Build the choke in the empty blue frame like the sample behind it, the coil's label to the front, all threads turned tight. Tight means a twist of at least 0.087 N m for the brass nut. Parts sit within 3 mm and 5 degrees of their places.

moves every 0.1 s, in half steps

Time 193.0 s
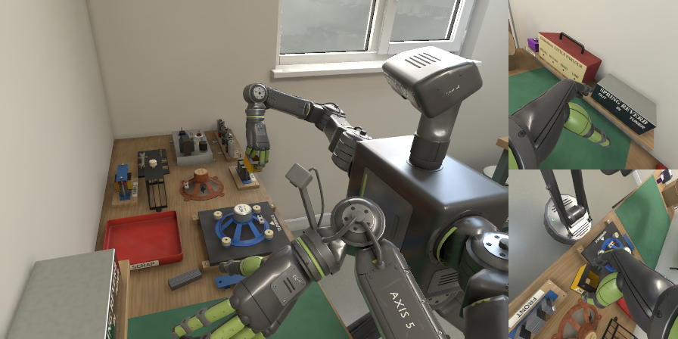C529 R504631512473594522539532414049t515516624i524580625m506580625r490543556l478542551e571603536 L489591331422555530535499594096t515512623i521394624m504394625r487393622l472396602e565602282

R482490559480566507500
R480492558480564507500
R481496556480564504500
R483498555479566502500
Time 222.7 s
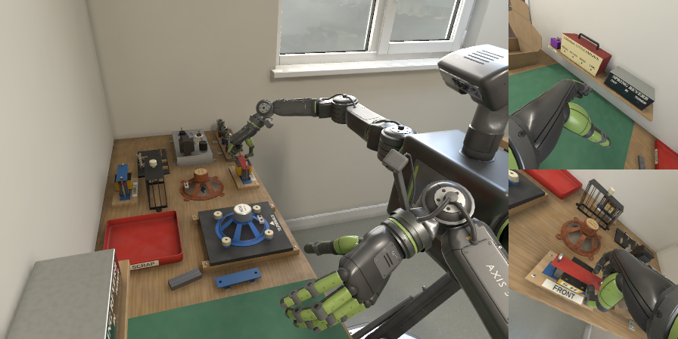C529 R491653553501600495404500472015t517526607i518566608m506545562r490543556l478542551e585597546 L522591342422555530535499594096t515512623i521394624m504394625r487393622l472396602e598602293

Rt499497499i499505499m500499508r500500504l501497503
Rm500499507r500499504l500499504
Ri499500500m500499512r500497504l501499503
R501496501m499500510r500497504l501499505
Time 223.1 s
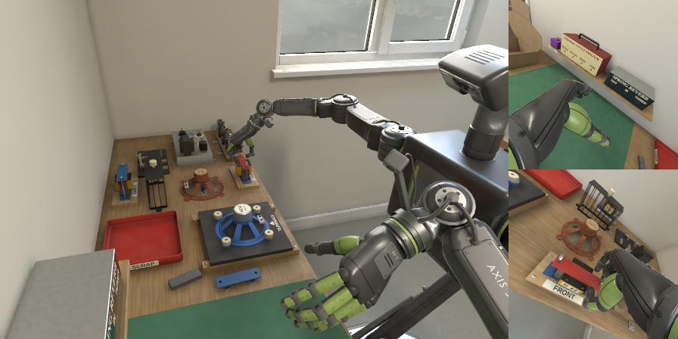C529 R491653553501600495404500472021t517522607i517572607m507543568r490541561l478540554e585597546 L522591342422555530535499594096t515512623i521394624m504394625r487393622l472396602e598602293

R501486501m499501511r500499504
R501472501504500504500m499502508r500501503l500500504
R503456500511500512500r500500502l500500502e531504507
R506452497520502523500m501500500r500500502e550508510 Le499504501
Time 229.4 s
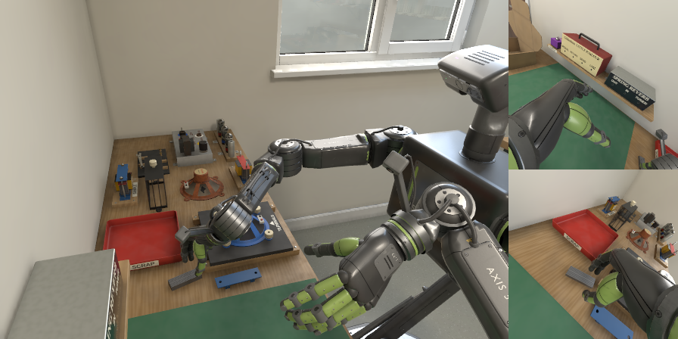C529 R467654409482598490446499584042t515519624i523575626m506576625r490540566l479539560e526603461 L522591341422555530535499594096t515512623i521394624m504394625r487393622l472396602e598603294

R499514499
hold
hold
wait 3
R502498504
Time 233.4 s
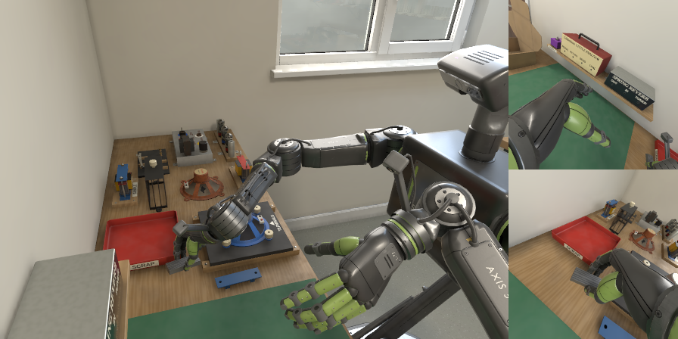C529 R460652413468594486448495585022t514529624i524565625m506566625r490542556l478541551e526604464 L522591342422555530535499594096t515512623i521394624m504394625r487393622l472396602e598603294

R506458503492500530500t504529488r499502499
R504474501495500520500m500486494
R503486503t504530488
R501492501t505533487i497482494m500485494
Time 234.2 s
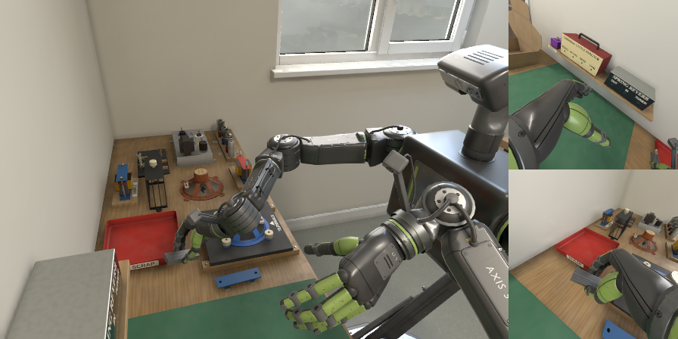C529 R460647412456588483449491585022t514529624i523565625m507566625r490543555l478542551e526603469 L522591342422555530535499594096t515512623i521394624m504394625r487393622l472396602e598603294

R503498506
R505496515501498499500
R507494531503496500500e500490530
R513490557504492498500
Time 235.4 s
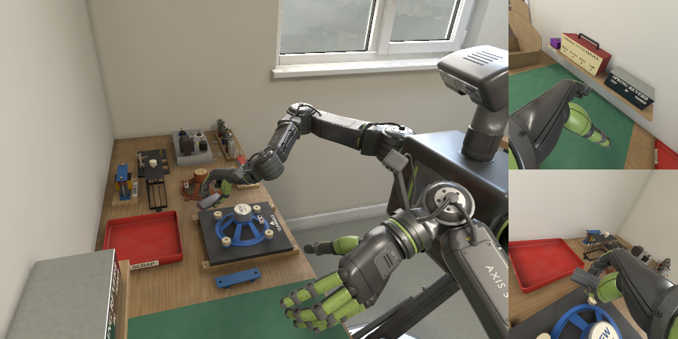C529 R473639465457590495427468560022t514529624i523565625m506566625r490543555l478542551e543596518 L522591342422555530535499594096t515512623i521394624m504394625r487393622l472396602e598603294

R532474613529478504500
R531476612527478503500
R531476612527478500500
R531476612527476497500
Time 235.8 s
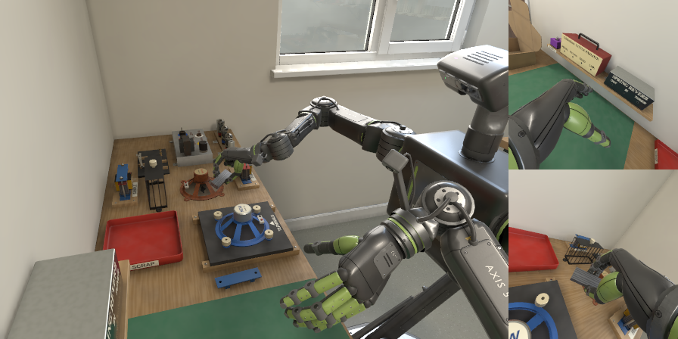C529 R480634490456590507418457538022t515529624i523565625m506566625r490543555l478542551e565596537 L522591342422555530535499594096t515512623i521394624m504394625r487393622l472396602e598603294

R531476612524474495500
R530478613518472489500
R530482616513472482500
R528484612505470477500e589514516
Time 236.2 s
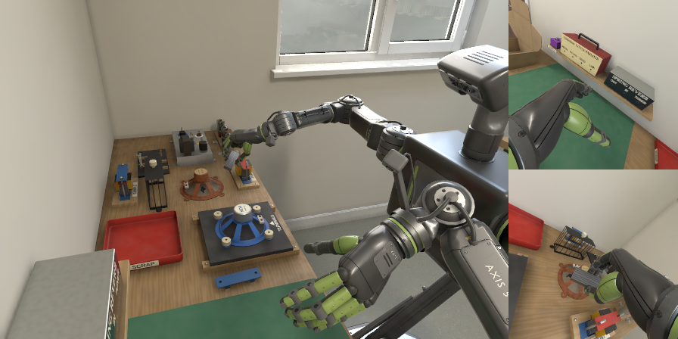C529 R485631513462592510410461518022t515529624i523565625m506566625r490543555l478542551e590598547 L522591342422555530535499594096t515512623i521394624m504394625r487393622l472396602e598603294

R525488609497466473500
R520494600490466472500
R518502587486468471500t504533486
R516508577482466470500
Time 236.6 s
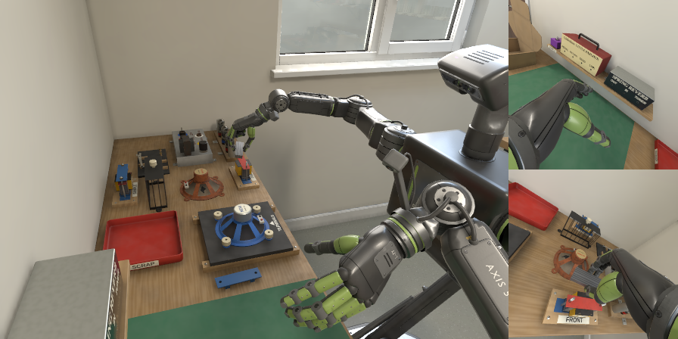C529 R491632537485599495401485495022t515529624i523565625m506566625r490543555l478542551e597599548 L522591342422555530535499594096t515512623i521394624m504394625r487393622l472396602e598603294

R513522566477466471500
R508532553478468474500
R506532532485476484500
R503524511493486493500
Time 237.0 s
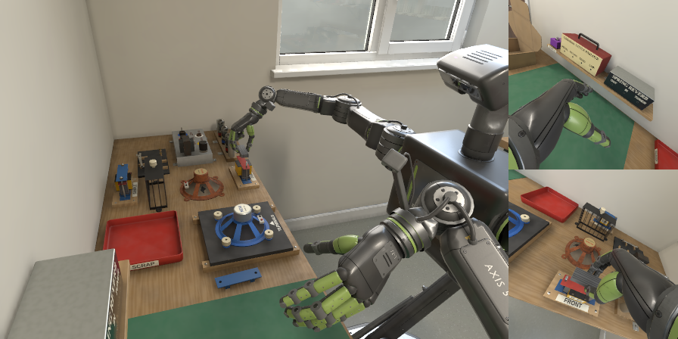C529 R493639546503598479403498475022t515529624i523565625m506566625r490543555l478542551e587598546 L522591342422555530535499594096t515512623i521394624m504394625r487393622l472396602e598603294

R503510503
hold
R503496500
hold
hold
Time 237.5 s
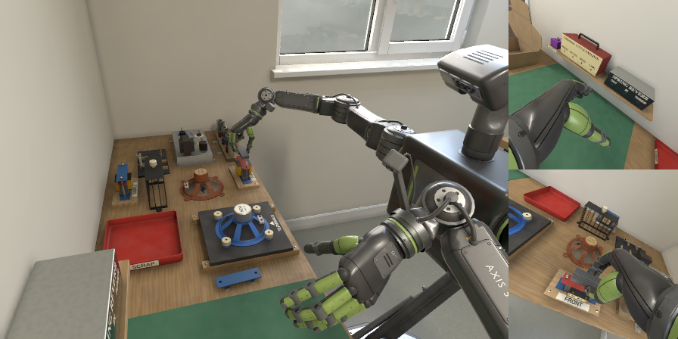C529 R493640547504598479403498474022t515529624i523565625m506566625r490543555l478542551e586598546 L522591342422555530535499594096t515512623i521394624m504394625r487393622l472396602e598603293

hold
R503496494
hold
hold
R503496497
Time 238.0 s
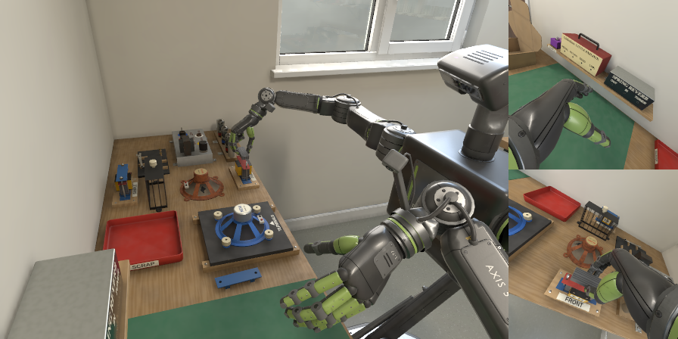C529 R493640546504598479403498474022t515529624i523565625m506566625r490543555l478542551e587598546 L522591342422555530535499594096t515512623i521394624m504394625r487393622l472396602e598603294

R503504497499498499500
R503512497t503532487
R503524497500498500500
R504530498500498500500
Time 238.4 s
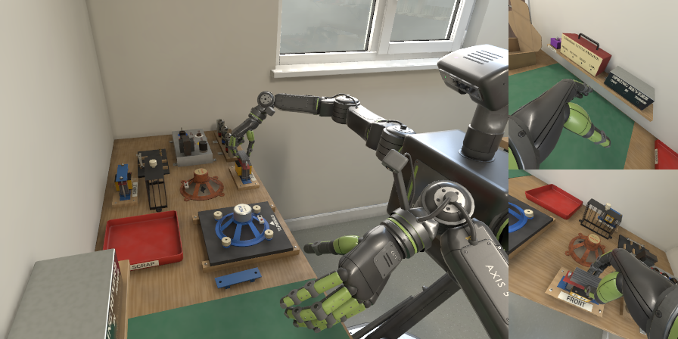C529 R494645546505598479404499473022t514529624i523565625m506566625r490543555l478542551e586598546 L522591342422555530535499594096t515512623i521394624m504394625r487393622l472396602e598603294

R504526498500498500500
R503516497
hold
hold
R501498499t503525491i499486495m500488495
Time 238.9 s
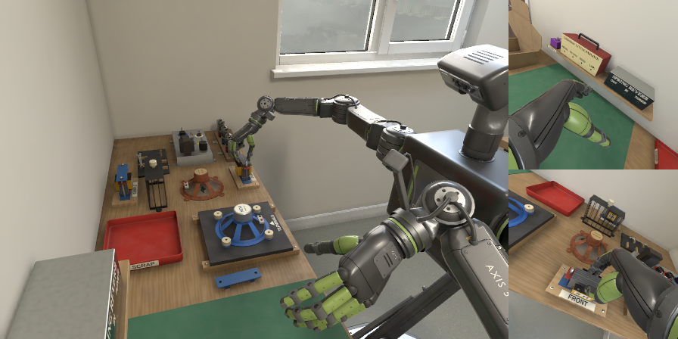C529 R494648546505598479404499472022t514528624i523565625m506566625r490543555l478542551e586598546 L522591342422555530535499594096t515512623i521394624m504394625r487393622l472396602e598603294

Rt501509498i500495499m500496499
Rt500499500i500501500m500501500
Rt500497500i499503500m500503500
Rt500496500i499505500m500505500
Rt500491500i500510500m500510500r500498504l501499504
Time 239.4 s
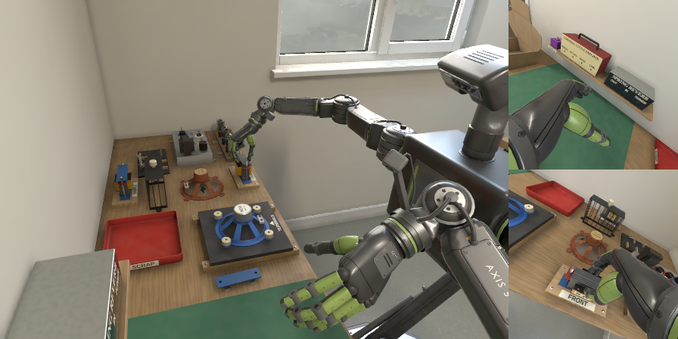C529 R494648546505598479404499472029t514525624i523568625m506569625r490543555l478542551e586598546 L522591342422555530535499594096t515512623i521394624m504394625r487393622l472396602e598603294

Rt501493500i501506500m500506500l500499503
Rt501496500r500498507l501498506
R501496499m500499500r500499504l500499503
R501484499l500500503
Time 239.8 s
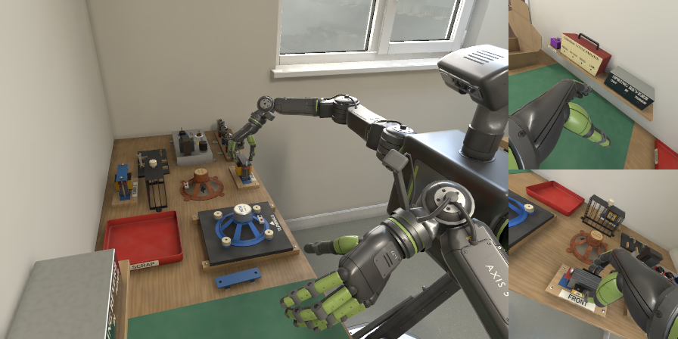C529 R494648546505598479404499472041t515519624i524575625m506575625r490541562l478540556e586598546 L522591342422555530535499594096t515512623i521394624m504394625r487393622l472396602e598603294

R501470499503500503500r500500502l500500502
R504466496513500512500
R505466494525502523500r500500502e551512506
R508472494536504532500r500500502l501500501
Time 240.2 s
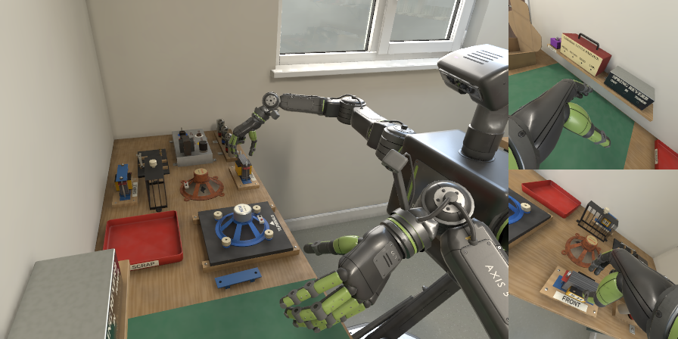C529 R494642546497599488404493473041t515519624i524575625m506574625r490541564l478540558e592599547 L522591342422555530535499594096t515512623i521394624m504394625r487393622l472396602e598603294

R508482491540504536500
R508488491540502536500l501500501
R507488493539502535500
R504490493528500528500
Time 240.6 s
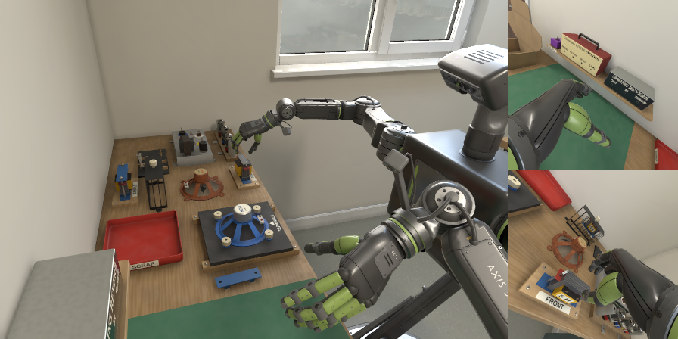C529 R494639545467592521408474470041t515519624i524575625m506574625r490541566l479539559e606600548 L522591342422555530535499594096t515512623i521394624m504394625r487393622l472396602e598603294

R503494494518500519500
R503498497509500508500
R501498499
hold
hold
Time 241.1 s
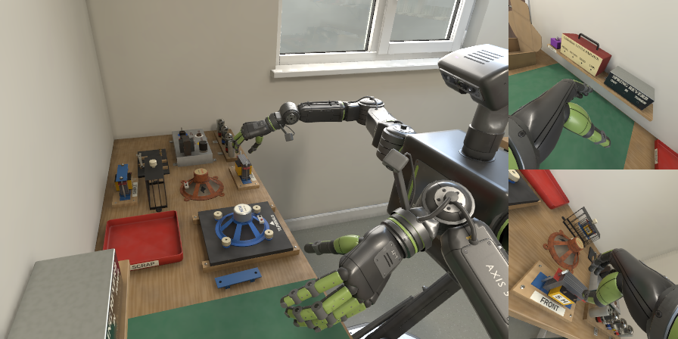C529 R494638545462589526410471468041t515519624i524575625m506574625r490541566l479539559e609600548 L522591342422555530535499594096t515512623i521394624m504394625r487393622l472396602e598603294

hold
R501488493496506499500t500497500i500504500m500504500
R501476482491514498500
R501470452486522495500t500497500
R502468423478528494500
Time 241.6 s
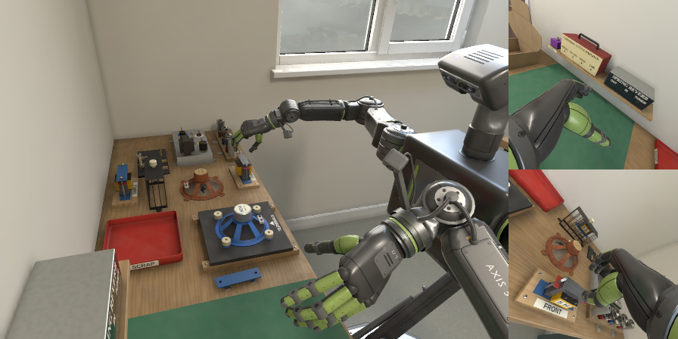C529 R495635540466591523407471479047t515516624i524578625m506578625r490541566l479539559e608599548 L522591342422555530535499594096t515512623i521394624m504394625r487393622l472396602e598603294

R502472402476532494500e465504500
R503480387476534494500e448504498
R504488382476534497500e435498495
R506490381479534500500
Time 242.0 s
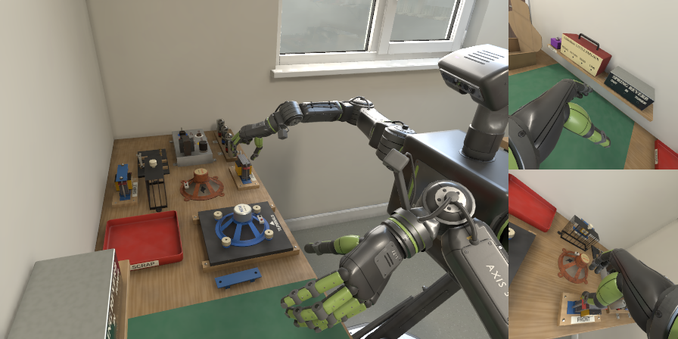C529 R495631517474596513404473507048t515516624i524578625m506578625r490541566l479539559e597600548 L522590342422555530535499594096t515512623i521394624m504394625r487393622l472396602e598603294

R507496379480532501500
R507500379479530502500
R507502379482532502500
R506504381483532501500
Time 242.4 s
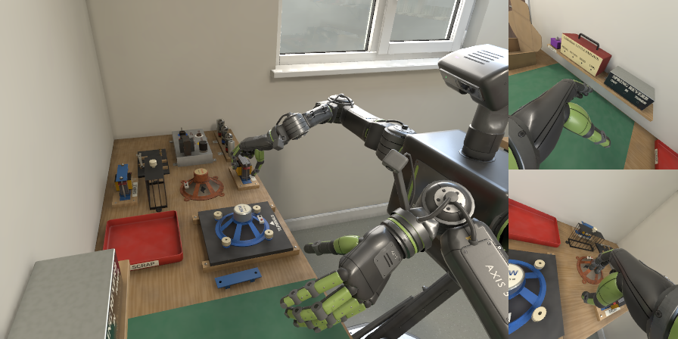C529 R497631490474596505409474533048t515516624i524578625m506578625r490541566l479539559e576596543 L522591342422555530535499594096t515512623i521394624m504394625r487393622l472396602e598603294

R506506381483530501500
R507508382484530499500e376476417
R507510382486530498500
R506510381487532496500
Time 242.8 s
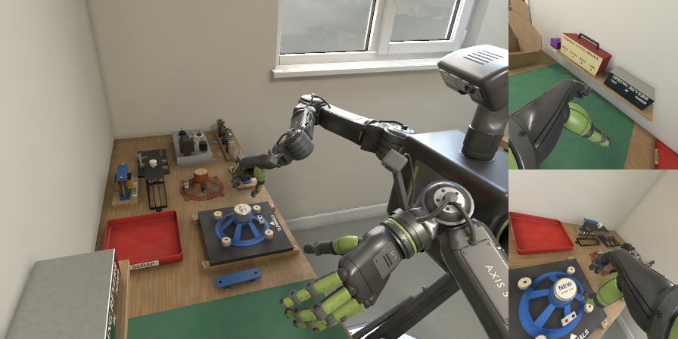C529 R498632468475597500418479553048t515516624i524578625m506578625r490541566l479539559e549591525 L522591342422555530535499594096t515512623i521394624m504394625r487393622l472396602e598603294

R507516379488532492500e402474370
R507520379491532492500e421446361
R506520381492532490500e440440351
R504526382494532486500e459446349
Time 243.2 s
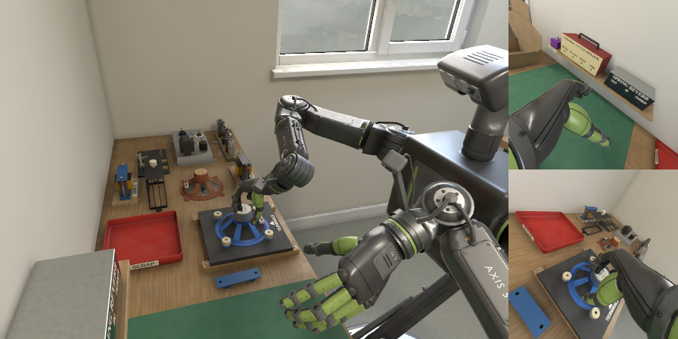C529 R499638438481598498435489575048t515516624i524578625m506578625r490541566l479539559e531583495 L522591342422555530535499594096t515512623i521394624m504394625r487393622l472396602e598603294

R504534385496534483500e477452344
R505542391499536480500e492464342
R503546408499534480500e499496367
R501550431498530485500e499530400
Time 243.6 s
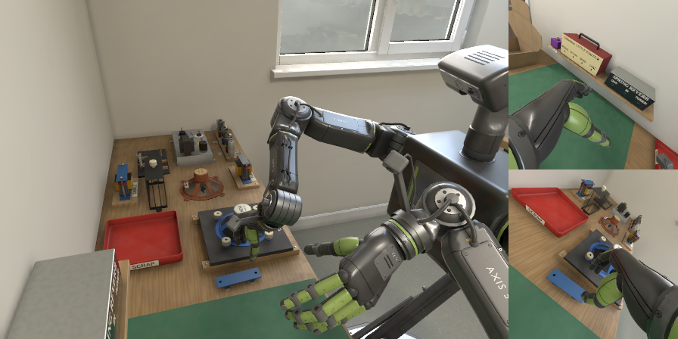C529 R500647415494600501456497590048t515516624i524578625m506578625r490541566l479539559e528576462 L522591342422555530535499594096t515512623i521394624m504394625r487393622l472396602e598603294

R501546460498522490500
R502532486498512493500
R501514499497506497500
hold
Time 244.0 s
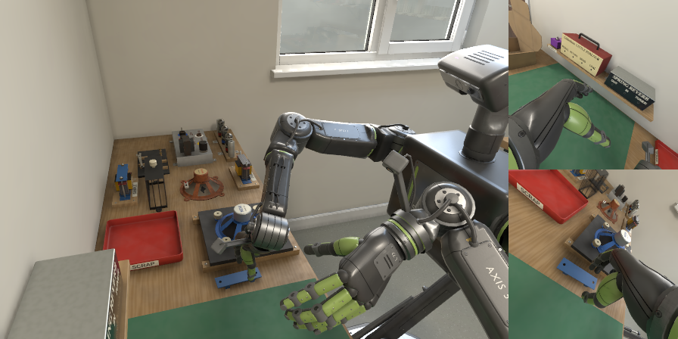C529 R500654409500600500466500594048t515516624i524578625m506578625r490541566l479539559e528583454 L522591342422555530535499594096t515512623i521394624m504394625r487393622l472396602e598603294

hold
hold
hold
hold
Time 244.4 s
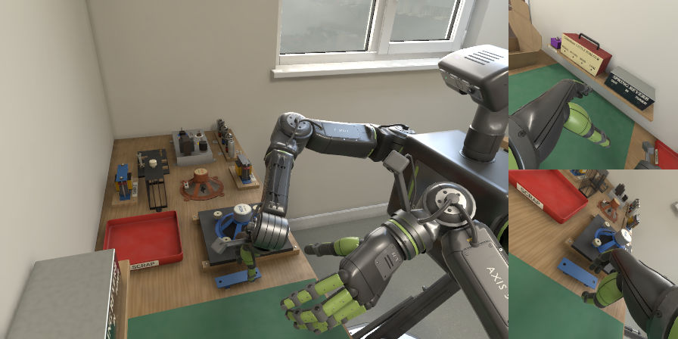C529 R500655409500600500467500594048t515516624i524578625m506578625r490541566l479539559e528583454 L522591342422555530535499594096t515512623i521394624m504394625r487393622l472396602e598603294

R500498506
hold
hold
hold
R495508509
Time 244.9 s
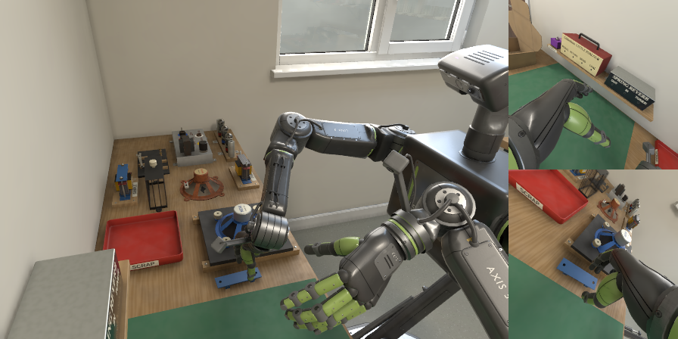C529 R500655409500600500467500594048t515516624i524578625m506578625r490541566l479539559e528582454 L522591342422555530535499594096t515512623i521394624m504394625r487393622l472396602e598603294

R487520515
R478538521500498500500
R476548524
R484544518
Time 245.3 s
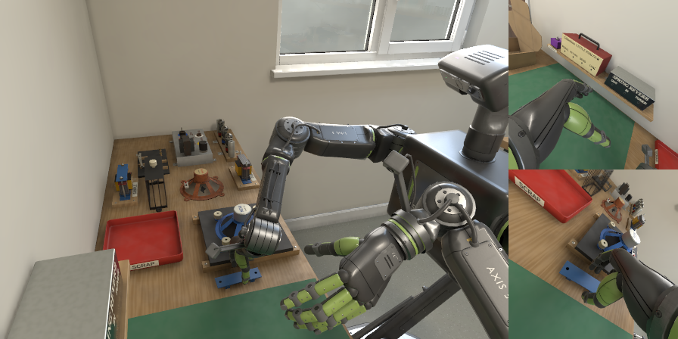C529 R496662413500600500466500594048t515516624i524578625m506578625r490541566l479539559e527587456 L522591342422555530535499594096t515512623i521394624m504394625r487393622l472396602e598603294

R496532507
R500520506m500505501
R499510507500500500500t500506500i500495500m500498501
Rm500502501
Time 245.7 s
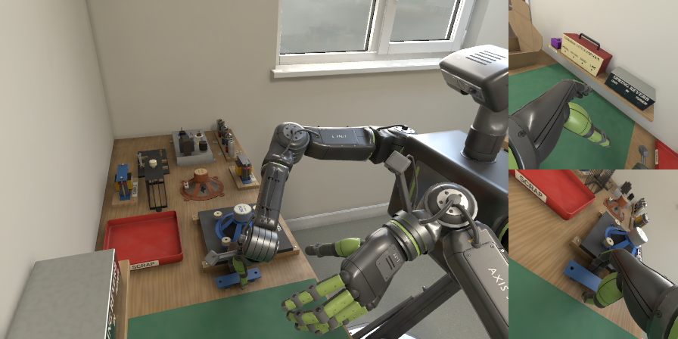C529 R495666413500600501465499594044t515516624i524577625m506572624r490541566l479539559e527590455 L523591341422555530535499594096t515512623i521394624m504394625r487393622l472396602e598603294

Ri500495500
Rt500505500i500495500
Rt500504500i500495500
Rt500501500i500495500
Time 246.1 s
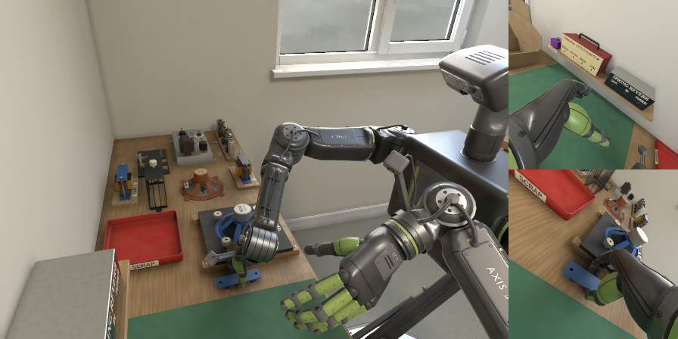C529 R495666413500600501465499594033t515522625i524571625m506570624r490541566l479539559e527590455 L522591342422555530535499594096t515512623i521394624m504394625r487393622l472396602e598603294

Rt500501500i500499500m500502501
Rt501509498i500497499m500498500r500500499
Rt502518496i499493498m500495499r500500497l500500497
Rt502523494i499490498m500493498
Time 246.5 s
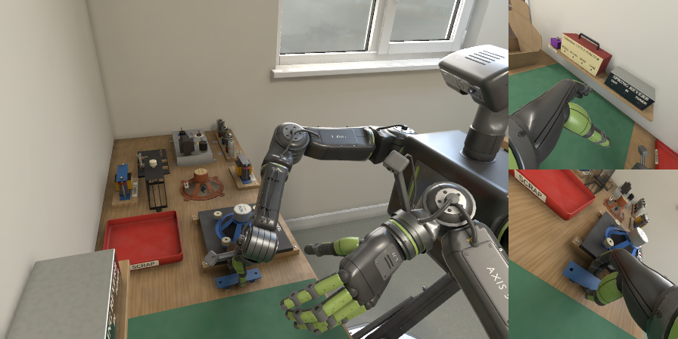C529 R495666413500600501466499594031t515523624i524569625m506569624r490541565l479540559e527590455 L522591342422555530535499594096t515512623i521394624m504394625r487393622l472396602e598603294

Rr500500497
Rt502522494i499489498m500492498r500500497l501501498
Rl501501498
Rr500500497l501501498
